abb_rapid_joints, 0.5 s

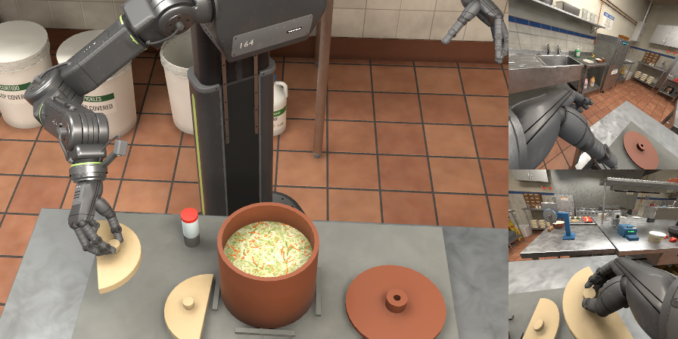R joints -17 57 34 117 44 -68 78, 472 -490 176, 52 32 -79, 53 -85 0, 14, tips 11 25 104, 21 51 106, 5 53 105, -9 35 47, -18 35 43. L joints 92 79 -66 134 67 -66 115, 486 228 366, 45 -65 -61, -81 -59 3, 81, tips 13 10 103, 18 -89 104, 3 -89 105, -11 -90 102, -24 -88 86. Torso joints 769. Base. Camera 1298 -608 1140, -64 31 -70, 44 90 -1
T_ROB_R: MoveAbsJ [-16.9,56.9,34.1,117.4,44.3,-68.5,77.8], vmax, fine, tool0;
T_ROB_R: g_MoveTo 14.4;
T_ROB_R: Set_thumb [11.5,24.8,104.4];
T_ROB_R: Set_index [20.6,50.8,105.8];
T_ROB_R: Set_middle [4.9,52.8,105.1];
T_ROB_R: Set_ring [-8.5,35.3,47.2];
T_ROB_R: Set_little [-18.2,34.7,42.7];
T_ROB_L: MoveAbsJ [92.4,79.5,-65.5,133.5,66.8,-66.2,114.9], vmax, fine, tool0;
T_ROB_L: g_MoveTo 80.6;
T_ROB_L: Set_thumb [12.6,10.3,103.3];
T_ROB_L: Set_index [17.8,-89.0,104.3];
T_ROB_L: Set_middle [3.3,-89.5,105.3];
T_ROB_L: Set_ring [-10.6,-90.1,102.1];
T_ROB_L: Set_little [-23.7,-87.9,85.8];
Set_torso [769.4];
Set_base [0.0,0.0,0.0];

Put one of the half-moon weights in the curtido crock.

T_ROB_R: MoveAbsJ [-0.9,73.0,14.9,112.3,78.1,-58.5,53.0], vmax, fine, tool0;
T_ROB_R: g_MoveTo 0.3;
T_ROB_R: Set_thumb [16.5,46.8,96.4];
T_ROB_R: Set_index [17.6,37.8,100.9];
T_ROB_R: Set_middle [4.6,44.3,101.4];
T_ROB_R: Set_ring [-8.6,35.9,47.1];
T_ROB_R: Set_little [-17.8,34.7,42.6];
T_ROB_L: MoveAbsJ [92.3,79.6,-65.6,133.6,66.8,-66.1,114.9], vmax, fine, tool0;
